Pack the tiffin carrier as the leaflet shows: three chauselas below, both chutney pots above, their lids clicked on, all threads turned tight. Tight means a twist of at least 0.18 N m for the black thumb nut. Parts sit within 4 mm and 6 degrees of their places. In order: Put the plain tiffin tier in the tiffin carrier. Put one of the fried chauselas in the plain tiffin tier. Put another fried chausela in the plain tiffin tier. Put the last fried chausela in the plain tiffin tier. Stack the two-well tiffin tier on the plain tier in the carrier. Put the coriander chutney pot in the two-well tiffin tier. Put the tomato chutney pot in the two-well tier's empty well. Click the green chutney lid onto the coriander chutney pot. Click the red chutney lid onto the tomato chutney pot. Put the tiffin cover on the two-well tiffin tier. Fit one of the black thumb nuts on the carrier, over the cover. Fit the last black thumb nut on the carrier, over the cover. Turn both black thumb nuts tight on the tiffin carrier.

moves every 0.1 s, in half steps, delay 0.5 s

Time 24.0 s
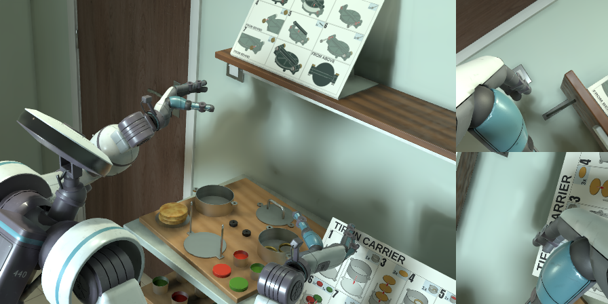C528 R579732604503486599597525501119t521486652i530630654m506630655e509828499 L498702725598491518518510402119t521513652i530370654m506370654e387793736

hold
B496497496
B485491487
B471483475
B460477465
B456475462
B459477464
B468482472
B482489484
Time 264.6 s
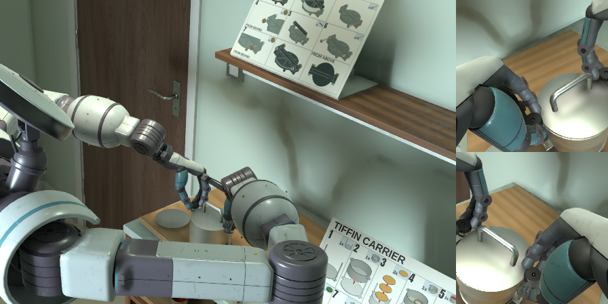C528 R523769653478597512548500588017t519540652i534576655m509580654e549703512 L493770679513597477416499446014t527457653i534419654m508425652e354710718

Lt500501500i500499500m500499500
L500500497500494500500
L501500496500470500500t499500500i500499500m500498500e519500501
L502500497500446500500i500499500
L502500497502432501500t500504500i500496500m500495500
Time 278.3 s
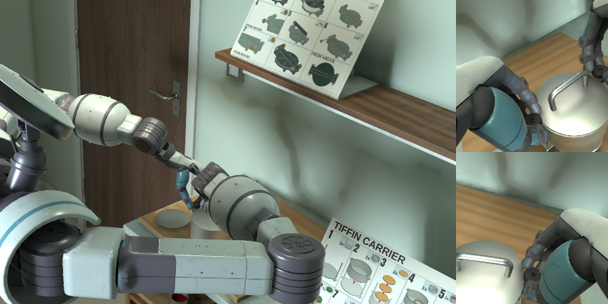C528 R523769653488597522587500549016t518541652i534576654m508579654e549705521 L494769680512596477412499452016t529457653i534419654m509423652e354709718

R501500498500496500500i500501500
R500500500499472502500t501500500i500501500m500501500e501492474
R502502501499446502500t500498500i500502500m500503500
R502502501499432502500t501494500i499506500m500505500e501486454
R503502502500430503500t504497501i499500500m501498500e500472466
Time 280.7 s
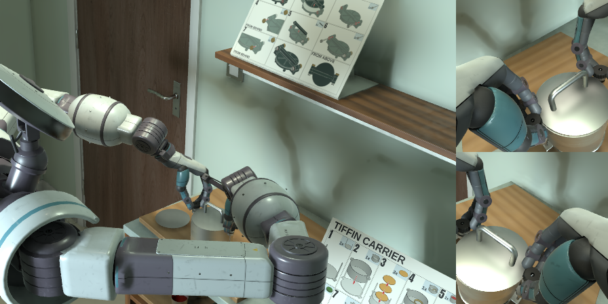C528 R523769653478597512549501587017t522540652i534577654m509578654e549700512 L494769680512597477412499452016t529457653i534419654m509423652e354709718

R500500500501530498500t506523492e501500516
R500500500501530498500
R501498498498530499500
R501498498498530499500
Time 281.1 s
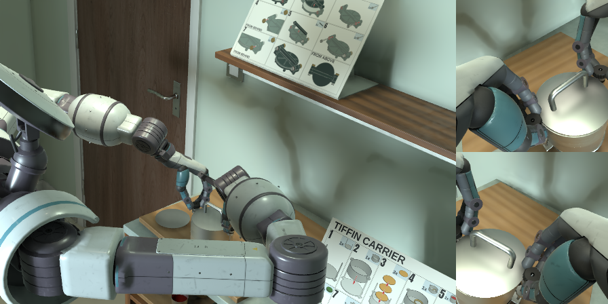C528 R523769653480597515562501578017t520540652i534576654m509579655e549700513 L494769680512596477412499452016t529457653i534419654m509423652e354709718

R501500498500530500500
R501498498500520500500
Rt509522492
hold
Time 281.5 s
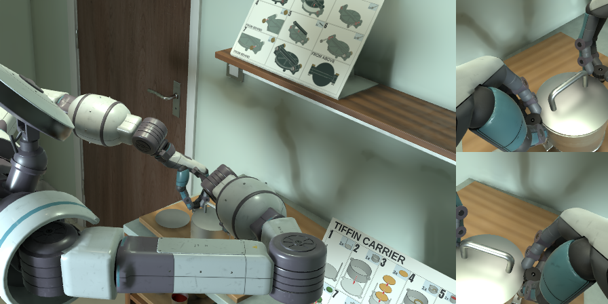C528 R523769653484597520578500563016t519541652i535575654m509579655e549701517 L494769680512596477412499452015t529457653i534419654m509423652e354709718

hold
R501498498500500500500t505512496i498494498m500492496
Rt500501500i500499500m500499500
R502498497500498500500t499500500i500501500m500501500
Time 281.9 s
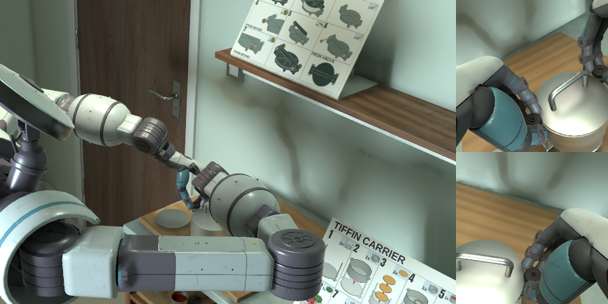C528 R523769653487597522587500549016t518541652i535575654m509579655e549702521 L494769680512596477412499452015t529457653i534419654m509423652e354709718

R504498498500494500500t499500500
R503500500500470500500t500500499i500501500e501490471
R503502500499444502500t500500499i500501500m500501500
R503502500499430502500t500497500i500504500m500505500
R503500502500430503500t503500501i498499500m500498499e499472470
R502498504502456501500t504511498i497493498m500491497
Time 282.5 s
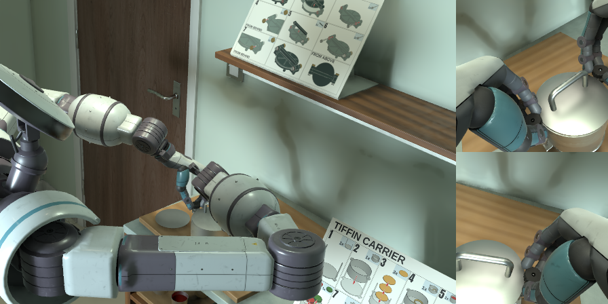C528 R523769653487597522587500550019t519539652i535576654m509581655e549702521 L494769680512596477412499452015t529457653i534419654m509423652e354709718

R500496503502484501500t504522494i497487497m500486496
Rt503525492i498487496m499488496
Rt502518494i499490497m499492497
Rt502515495i499491497m500493497
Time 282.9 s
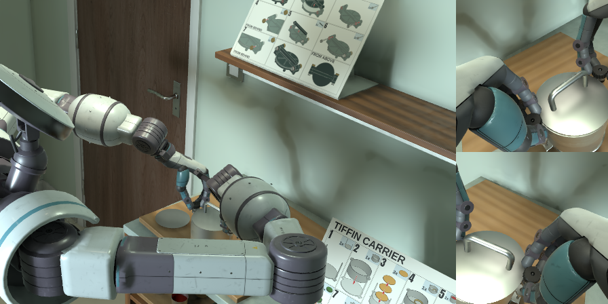C528 R523769653481597515564501576022t519538652i535579654m509582655e549700514 L494769679512597477412499452015t529457653i534419654m509423652e354709718

Lt499483494i498510497
R500498500500502500500
hold
R497498500500502500500
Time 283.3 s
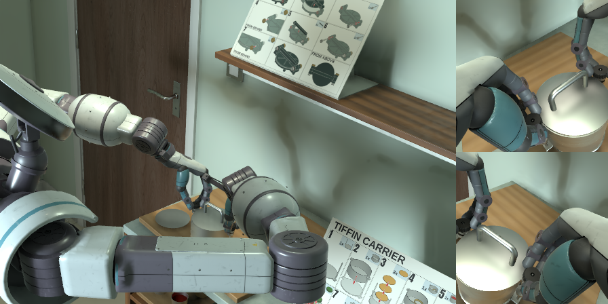C528 R523769653478597511548501587017t521540652i533577654m509577654e549697513 L494769680512596477412499452015t529457653i534419654m509423652e354709718

R497498500500504500500
R498498499500510500500
R498498499500520500500e500498503
R498498499501526498500t502517495
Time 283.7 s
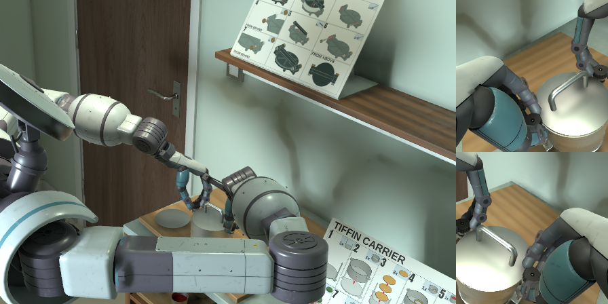C528 R524769653478597512549501587017t521540652i534577654m509577653e549697513 L494769680512596477412499452016t529458653i534419654m509423652e354709718

R498498499501528498500t503516496i499492498
R498498499500530500500t504517495i499492498
R500498500500530500500t505519494i498490497m499489496e500498517
R500498500500530500500t507522493i498489496m499488495
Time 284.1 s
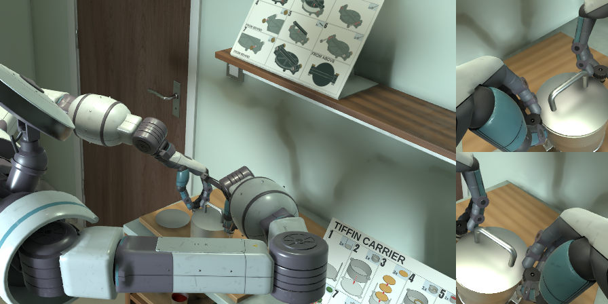C528 R523769653478597513554501584017t520540652i534577654m509578654e549697513 L494769680512597477412499452016t529458653i534419654m509424652e354709718

R501498498498530499500t508523492m499487494
R500500497498530499500t509523492
R500500497500528497500t510523493m499487495
R501498498501518498500
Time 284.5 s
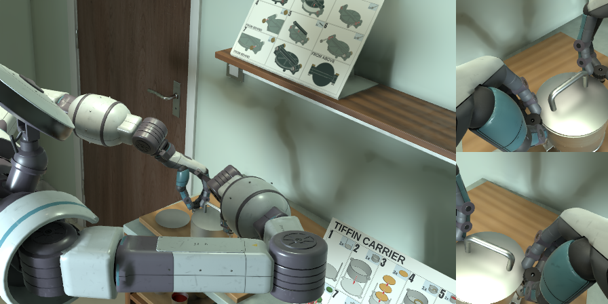C528 R523769653482597518571500570016t517541652i534576654m510579654e549698515 L494769680512597477412499452016t529458653i534419654m509423652e354709718

R501498498500508500500
Rt512522492i497489496
hold
Rt509517495i497492497m499490496 Lt499486495i499507498m499507497
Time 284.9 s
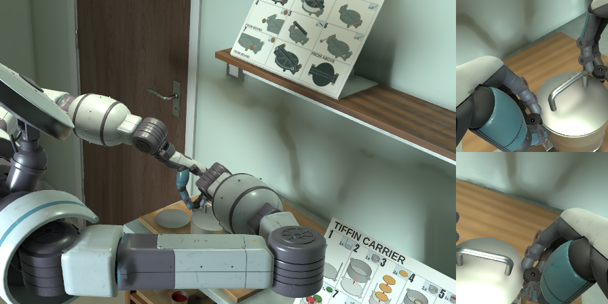C528 R523769653486597521584500553015t515542651i535575654m509579654e549699520 L494769680512596477412499452016t529458653i534419654m509424652e354709718

R503498500500500500500t503506499i499497499m500496499 Lt500495498i500503499m500502499
R503498500500498500500t499500500i500501500m500501500 L499498502500498500500t500501500i500499500m500499500
R501498498500498500500t500499500 L499498502500496500500
R501498498500498500500i500501500m500501500 Li499499500m500499500
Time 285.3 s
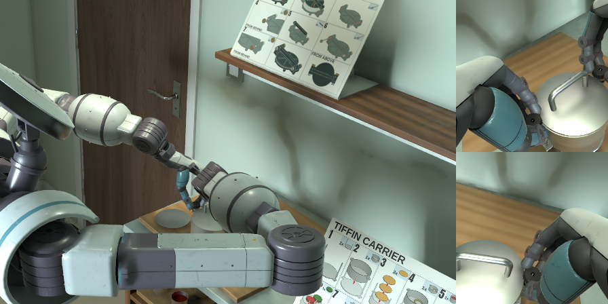C528 R523769653488597522587500549015t516542651i535576654m509579654e549699522 L494769680512596477412499452016t529458653i534419654m509423652e354709718

R500500500500498500500t501500500i500501500m500501500 L500500500500496500500t500501500
R500496500500498500500t501498500i500502500m500503500 L499496502t500503500i500497500m500497500
R502480494t502492500i500508500m500506500e499480494 L497478505t497509500i500494500m501492501
R505458489t504496501i499504500m500501500 L494456508t496505500i500498500m501496501
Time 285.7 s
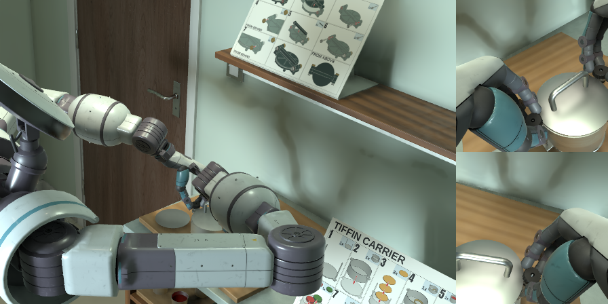C528 R523769653487597522587500550018t515540652i535577654m509580654e549699521 L494769680512596477413499452019t529459653i534418654m508422652e354709718

R503444482t504495501i499504500m500503500 L485440507t495506500i500497500m500495501
R500436473t503494501i499505500m500505500 L476434503t496507500i500495500m500493501e474468499
R491432457t502491500i499508500m500509500 L457432492t497510500i500491500m500489501e462466495
R484428442t501489500i499510500m500511500 L441428483t498512500i500490500m500488501e446470493
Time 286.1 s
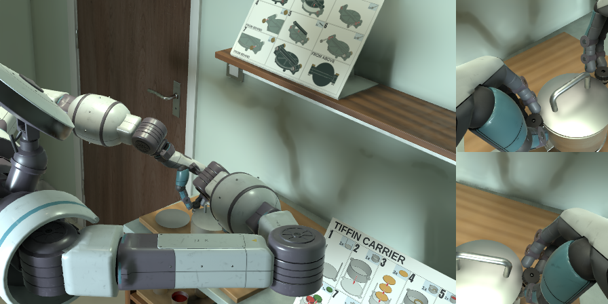C528 R523768653487597522586500551022t516538652i535579654m509582654e549699521 L494769680513597477414499450024t529462653i534415655m508420652e354709718

R479428433t501489500i500510500m500510500 L430428475t498510500i500492500m500491500e438474490
R475432431i500507500m500506500 L429432472499500502500i500496500m500496500e439476489
R481440445m500502500 L442442478i500499500
R486460461 L459462486i500501500
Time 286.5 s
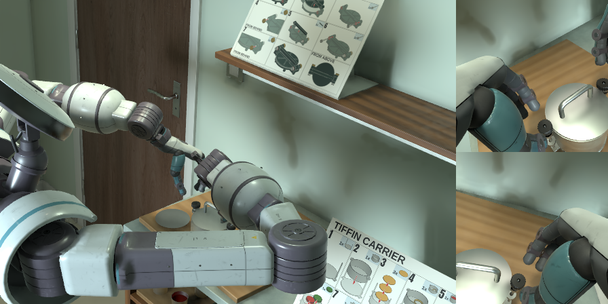C528 R524756648487597522586500551036t520530653i534587654m509588654e549693516 L490756681513597477414500450040t524471653i534409655m509411654e350704718

R494482481 L480482493
hold
hold
hold
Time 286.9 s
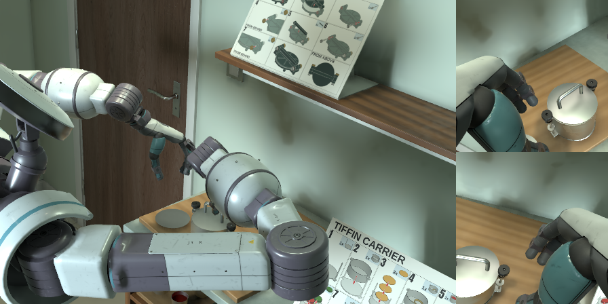C528 R519740634488597523586499551059t521519653i534598654m509599654e547686503 L475740676513597477414500449060t522482653i534401655m509401654e337698716

hold
hold
hold
L500500500
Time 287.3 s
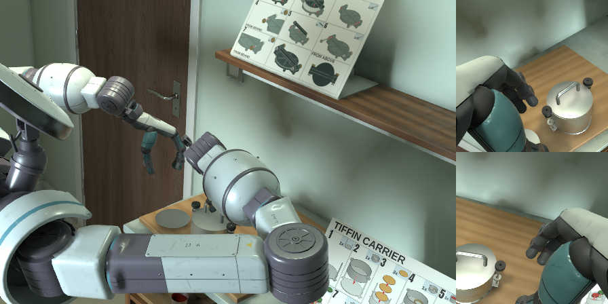C528 R518736630487597522586500551060t521518653i534598654m509599654e546684497 L471737675513597477414499449060t521482653i534401655m509401654e333697714

hold
hold
hold
hold
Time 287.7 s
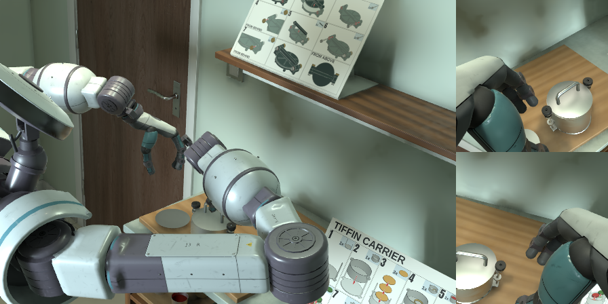C528 R517736630487597522586500551060t521518653i534598654m509599654e546683498 L471737675512597477414499449060t521482653i534401655m509401654e333697714

hold
hold
hold
hold
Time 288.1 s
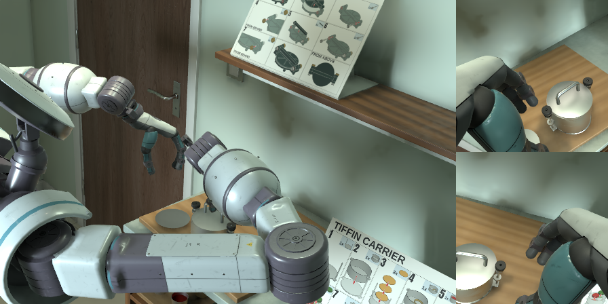C528 R518736630487597522586500551060t521518653i534598654m509599654e546683498 L471737675512597477414499450060t521482653i534401655m509401654e333697714

hold
hold
hold
hold
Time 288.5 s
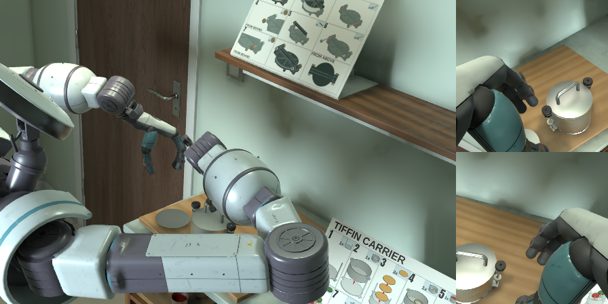C528 R518736630487597522586500551060t521518653i534598654m509599654e546683498 L471737675512597477414499450060t521482653i534401655m509401654e333697714

done
